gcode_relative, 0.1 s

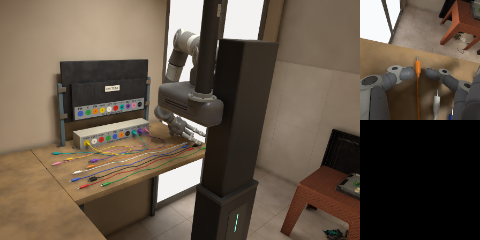R 489 -349 17, -2 -72 -70, -98 -12 15, 21, tips 0 -24 158, 30 125 157, 0 21 160, -30 124 157. Base. Camera -623 775 675, 69 -65 -33, -66 -74 8

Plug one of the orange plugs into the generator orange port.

G91 G1 X0.0 Y-0.6 Z-0.5 A0.0 B0.0 C0.0 S20.7
